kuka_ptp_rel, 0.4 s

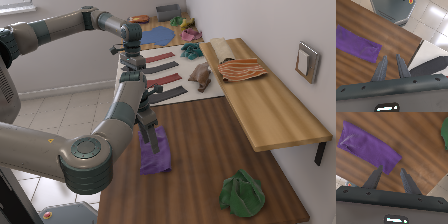R joints 77 23 -85 103 -106 92 54, 584 -54 882, 7 0 -100, 42 -91 3, 60. L joints 86 53 -90 111 -84 87 -88, 528 268 932, -14 -10 -98, -57 82 0, 30. Torso joints 709. Base. Camera 643 -810 1528, 2 83 -56, 99 -10 -11

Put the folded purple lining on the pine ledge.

R: PTP_REL {A1 -1.88, A2 -6.18, A3 0.47, A4 -7.31, A5 0.91, A6 0.26, A7 7.54}
